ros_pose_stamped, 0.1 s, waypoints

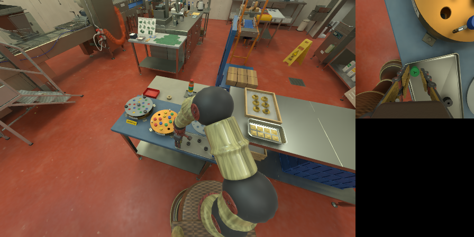R 477 167 895, 1 0 -100, 87 -50 1, 32. Camera 52 192 1764, 61 -2 -79, -2 -100 0
pose: {position: {x: 0.4768, y: 0.1669, z: 0.8952}, orientation: {x: 0.866, y: 0.500, z: 0.002, w: 0.002}}
gripper: {position: 0.0317}

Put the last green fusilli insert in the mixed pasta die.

pose: {position: {x: 0.4767, y: 0.1670, z: 0.8963}, orientation: {x: 0.867, y: 0.498, z: 0.004, w: 0.002}}
gripper: {position: 0.0171}
